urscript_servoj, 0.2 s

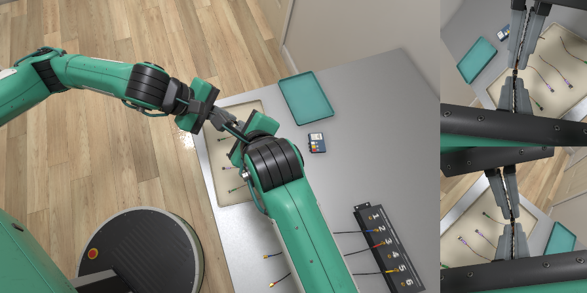R joints 71 51 -70 115 -103 55 -43, 597 -117 165, 37 58 -72, 86 9 51, 4. L joints 62 21 -65 109 -133 69 -18, 600 -78 153, 47 -56 -68, -85 -7 -52, 4. Torso joints 586. Camera 401 -262 685, 23 27 -93, 65 -76 -6
servoj([1.2314, 0.8904, -1.2285, 2.0127, -1.7942, 0.9660, -0.7482]) # right
rq_move(247) # right
servoj([1.0758, 0.3683, -1.1287, 1.9049, -2.3255, 1.1991, -0.3061]) # left
rq_move(247) # left
set_torso([0.586])

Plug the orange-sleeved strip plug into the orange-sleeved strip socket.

servoj([1.2302, 0.8823, -1.2308, 2.0139, -1.8029, 0.9653, -0.7394]) # right
rq_move(255) # right
servoj([1.0758, 0.3677, -1.1286, 1.9051, -2.3246, 1.1972, -0.3071]) # left
rq_move(255) # left
